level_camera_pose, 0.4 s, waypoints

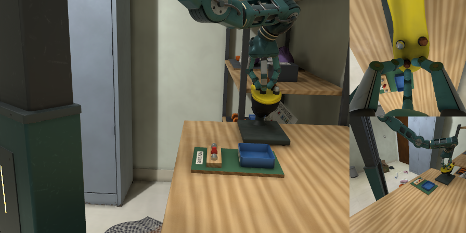R 289 197 1170, 9 99 7, 74 -3 -67, 21, tips 0 -19 152, 16 9 153, -16 9 151. Base. Camera 1207, 0 25 97, 100 -1 0
R572549542509599507574497433021t500500500i500500500m500500500 B500500500

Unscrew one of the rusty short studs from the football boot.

R572549542510599507493508401023i502501500
